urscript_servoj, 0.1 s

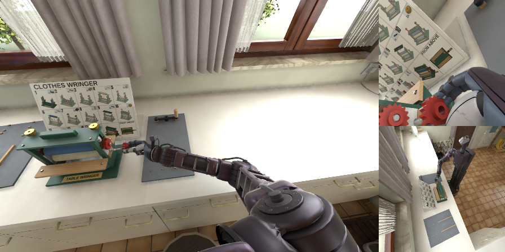R joints 28 29 -51 104 9 -30 147, 535 37 89, 34 94 0, 81 -29 -50, 33, tips 12 17 104, 20 62 105, 5 62 105, -9 36 47, -18 35 43. Torso joints 775. Base. Head -28 46. Camera 122 -39 563, 61 -32 -72, -47 -88 0
servoj([0.4833, 0.5086, -0.8987, 1.8235, 0.1640, -0.5229, 2.5580])
rq_move(151)
set_thumb([0.012, 0.017, 0.104])
set_index([0.020, 0.062, 0.105])
set_middle([0.005, 0.062, 0.105])
set_ring([-0.009, 0.036, 0.047])
set_little([-0.018, 0.035, 0.043])
set_torso([0.775])
set_base([0.000, 0.000, 0.0000])
set_head([-0.4874, 0.8030])

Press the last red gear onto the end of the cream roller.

servoj([0.4750, 0.4880, -0.8945, 1.7982, 0.1541, -0.5099, 2.5465])
rq_move(198)
set_thumb([0.014, 0.034, 0.100])
set_index([0.019, 0.054, 0.104])
set_middle([0.005, 0.055, 0.103])
set_ring([-0.009, 0.036, 0.046])
